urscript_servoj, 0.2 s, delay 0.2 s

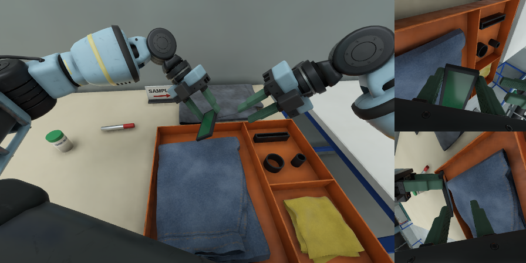R joints 106 29 -60 95 103 -78 57, 519 -19 198, -7 68 -73, 7 -73 -68, 34. L joints 118 38 -85 87 125 -70 41, 545 87 153, -15 -66 -74, 2 -75 66, 51. Torso joints 376. Base. Head 16 48. Camera 201 22 456, 64 18 -74, 28 -96 0
servoj([1.8497, 0.5091, -1.0462, 1.6560, 1.8040, -1.3585, 1.0016]) # right
rq_move(177) # right
servoj([2.0671, 0.6670, -1.4868, 1.5163, 2.1752, -1.2212, 0.7225]) # left
rq_move(136) # left
set_torso([0.376])
set_base([0.000, 0.000, 0.0000])
set_head([0.2805, 0.8388])

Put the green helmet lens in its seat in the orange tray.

servoj([1.8343, 0.5044, -1.0363, 1.6673, 1.8042, -1.3300, 1.0053]) # right
servoj([2.0480, 0.6449, -1.4845, 1.5478, 2.1598, -1.1084, 0.8017]) # left
rq_move(154) # left
set_head([0.2784, 0.8391])
